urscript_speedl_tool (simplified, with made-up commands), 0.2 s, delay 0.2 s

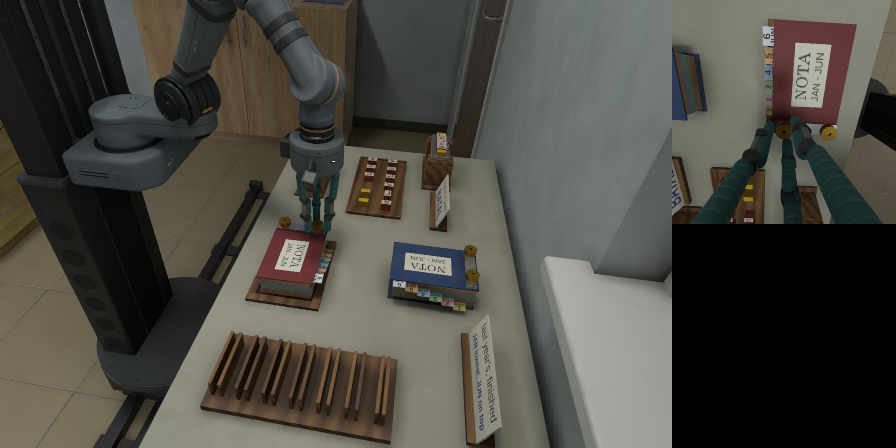R -29 573 731, -1 100 0, -81 -1 -59, 30. Base. Camera 655, 1 62 78, 100 -2 0

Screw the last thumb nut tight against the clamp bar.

speedl(in_tool([-0.001, -0.001, 0.000, -0.01, -0.03, 1.94]), a=5)
rq_move(226)
set_base([0.000, 0.000, 0.00])
